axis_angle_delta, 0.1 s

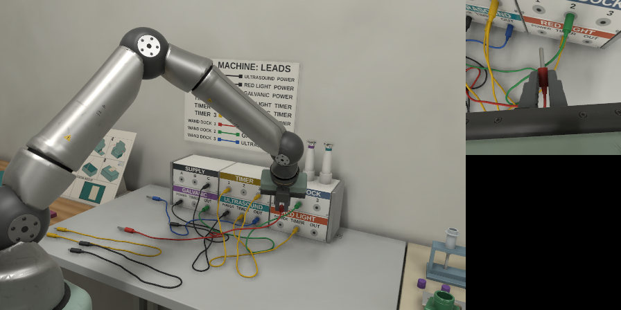R 614 -238 130, 51 22 -83, 40 -92 0, 12. Base. Camera -280 -630 509, 82 51 -25, 53 -84 4

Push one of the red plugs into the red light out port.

position: 1.4 -4.8 -1.4; rotation: -0.04 -0.05 -1.00 8.0; gripper: 0.0
